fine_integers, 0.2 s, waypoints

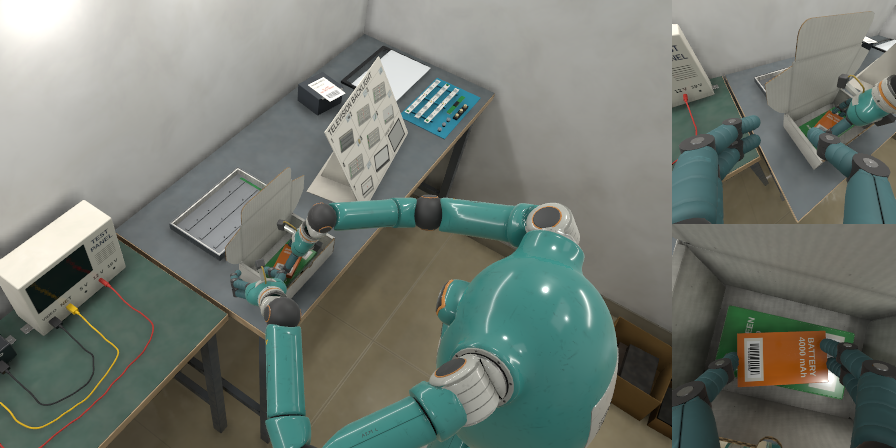R 616 2 46, 35 5 -93, 27 -96 5, 91, tips 0 -57 146, 12 47 147, -12 54 147. L 583 194 209, 71 -46 -54, -55 -83 -1, 51, tips 0 35 146, 12 -34 146, -12 -34 146. Base. Camera 46 828 1386, 30 -57 -76, -83 -56 9
61561,198,4613,-30573,-4337,-5696,9097,0,-5730,14613,1152,4721,14700,-1151,5431,14673,58298,19353,20868,24267,-7394,13382,5135,0,3470,14554,1152,-3375,14644,-1151,-3376,14645,0,0,0

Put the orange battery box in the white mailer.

61554,180,4280,-30574,-4332,-5706,7704,0,-5637,14608,1151,4667,14697,-1151,5279,14672,58290,19370,20893,24267,-7393,13383,5179,0,3416,14478,1152,-3407,14649,-1152,-3407,14649,1,6,-3
